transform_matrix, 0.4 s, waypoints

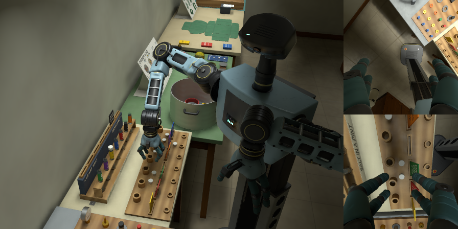R 268 -355 163, -4 -3 -100, -63 78 0, 42, tips 19 -29 131, 19 29 131, -19 29 131, -19 -29 131. L 350 216 526, 0 0 -100, 0 -100 0, 112, tips 19 66 131, 19 -66 131, -19 -66 131, -19 66 131. Base. Camera 853 563 1189, -49 -64 -59, -81 59 2
right matrix: -0.778 -0.626 -0.039 0.268 -0.625 0.779 -0.035 -0.355 0.052 -0.003 -0.999 0.163; gripper: 0.042; thumb: 0.019 -0.029 0.131; index: 0.019 0.029 0.131; middle: -0.019 0.029 0.131; ring: -0.019 -0.029 0.131
left matrix: 1.000 0.002 -0.003 0.350 0.002 -1.000 0.001 0.216 -0.003 -0.001 -1.000 0.526; gripper: 0.112; thumb: 0.019 0.066 0.131; index: 0.019 -0.066 0.131; middle: -0.019 -0.066 0.131; ring: -0.019 0.066 0.131
base: 0.000 0.000 0.000

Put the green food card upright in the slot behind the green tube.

right matrix: -0.727 -0.686 0.004 0.245 -0.686 0.727 0.000 -0.323 -0.003 -0.002 -1.000 0.116
left matrix: 1.000 0.002 -0.001 0.350 0.002 -1.000 0.000 0.217 -0.001 0.000 -1.000 0.526
